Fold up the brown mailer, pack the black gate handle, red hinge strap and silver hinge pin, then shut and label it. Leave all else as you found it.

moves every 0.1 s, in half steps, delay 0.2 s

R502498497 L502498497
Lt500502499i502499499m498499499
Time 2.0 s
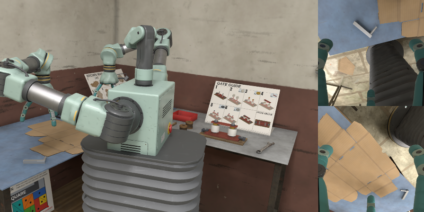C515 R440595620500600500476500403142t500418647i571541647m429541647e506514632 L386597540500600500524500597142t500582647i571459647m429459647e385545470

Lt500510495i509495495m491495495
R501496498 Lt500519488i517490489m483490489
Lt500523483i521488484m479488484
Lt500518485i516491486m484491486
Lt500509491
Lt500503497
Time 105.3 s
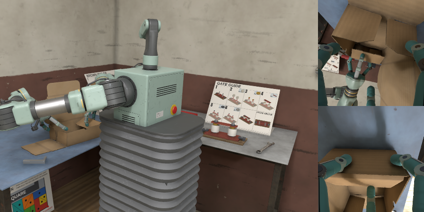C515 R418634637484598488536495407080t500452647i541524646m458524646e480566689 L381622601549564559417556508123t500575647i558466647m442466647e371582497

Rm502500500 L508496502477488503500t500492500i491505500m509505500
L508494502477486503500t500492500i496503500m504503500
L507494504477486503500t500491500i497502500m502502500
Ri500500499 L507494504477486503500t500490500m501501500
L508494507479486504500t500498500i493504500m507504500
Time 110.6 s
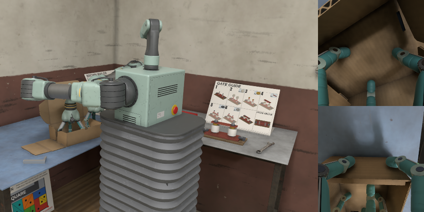C515 R419637638498600503536503407065t500459646i534520646m465519645e469562683 L392645615500600501437501422084t500551646i544476646m458476645e372570550

R504502500495500501500t500506500 L501536494
Rt500504500i496498500m507498499 Lt500498501i497498503m497497503
R502500501t500504500i496498500m508497499 Li497497502m496497502
Rt500504500i496498500m508497499 Lm496497502
Ri496498500m508497499
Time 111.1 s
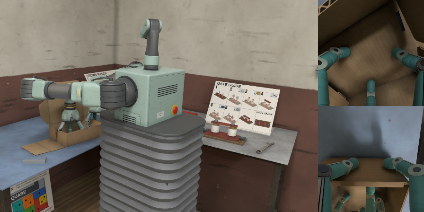C515 R420638638497600500536501407053t500466646i528516645m467517646e471563684 L391645615501600501437501422083t500550647i544476647m458476646e372570549

R499500502t500504500i496498500m508497499 Lt500498500
Rt500504499i496498499m509497498 Lm495496502
Ri496498499
hold
Rm506497499
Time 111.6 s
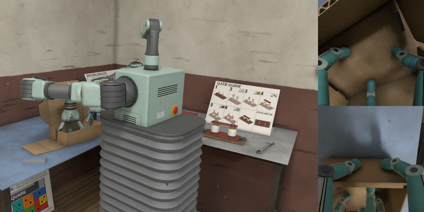C515 R420638638498600500536501407046t500470646i525514645m471516646e471563684 L391645615501600501437501422083t500550647i544475647m458476647e372570549

Rt500504499i495498499m508496498
R502498501495500504500t500505499i494497499m509495498 Lm494496501
R504500500489500507500t500507499i493497498m511495497
R508500502481500512500t500508498i491496497m511494496 Li497497501
R510500503477500516500t500508498i490496497m512494496 Lm494495501
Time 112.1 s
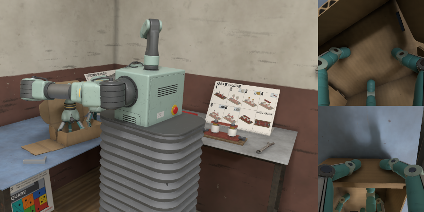C515 R420638638497600499536500407041t500471645i524512645m474514646e471563685 L391645615501600501437501422083t500550647i544475647m458475647e372570549

R512502503472500521500t500509498i490495497m512494496
R512502503469498521500t500509497i490496496m513494495
R510502503472498521500t500509497i489496496m514493495 Lm493495501
R506500501479500516500t500509497i489496496m514493494
R502498501488500509500t500508498i489496496m515493494 Lm493495502
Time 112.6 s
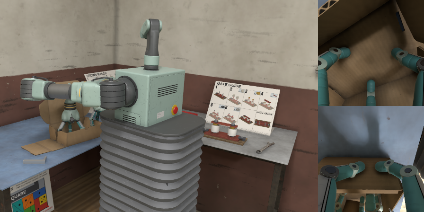C515 R422638638484597481537488408025t500480644i516507643m480510644e484570691 L391645615500600501437501422083t500550647i544475646m458475646e372570549

Rt500508497i489496495m516493492
R498498499t500509497i488496495m518493492 L500518496
Rt500510496i488497495m519492491 L500488496m492494502
Rt500511495i488497494m520491489 L502452497497500501500
Rt500509497i491499497m518491491 L503414499t500501500
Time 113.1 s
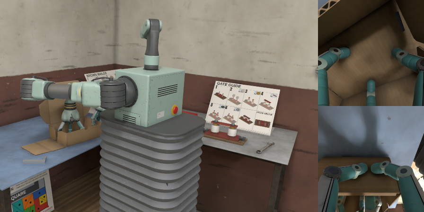C515 R422639639479594474538483409015t500484643i511502641m482509645e492574694 L391645615500600501437501423083t500549647i543475647m457475647e372570549

Rt500503499i497503500m513492494 L519394518495514501500t500509500i508498500m495497499
Rt500499500i500506502m509494496 L542402547486536501500i509499499m499500498
Rt500497501i503507503m506495498 L563416576474556501500t500507500
Rt500496502i504508504m504496499 L572420590466566499500m501502499
Rt500496502i504508503m502497499 L570432582467562497500
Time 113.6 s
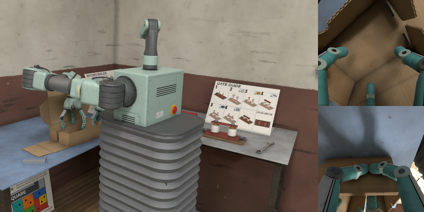C515 R422638638479594474538483409013t500486643i510500641m483511646e492574694 L395628619500600496428497430098t500556647i548471647m449470647e374559553

Ri503506502m501498499 L564452565472552496500
Rt500497501i503505502 L545476538484536495500
hold
Rt500498501m502498500 L506496501
Rt500497501i504505502m500499500
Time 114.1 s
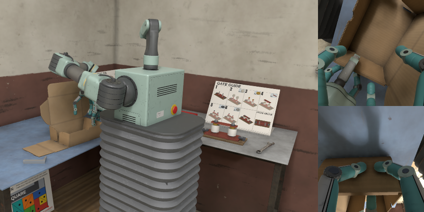C515 R422638639478594473538483409023t500481645i516507645m481512646e492574694 L408618634496597476407488465099t500558647i550471647m450471646e393546580

Ri504506502
Rt500497501i503506502 L501500498500500500500
Rt500499500i502505501
L502502497
Ri500503500m502497499 L502514492500494500500
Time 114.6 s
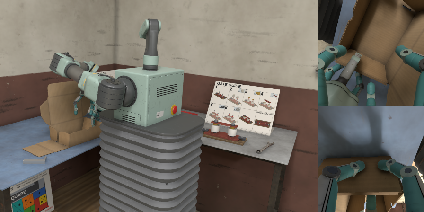C515 R422639638478594473538483409031t500478647i521511647m479513647e492574694 L408618634496597476407488466099t500558647i550471647m450471646e394546581

Ri499502500 L504526489500488500500
Ri498501500m503497499 L503528488
L501524491
Ri498500500 L500520493
Ri497500500m503497499 L499518495
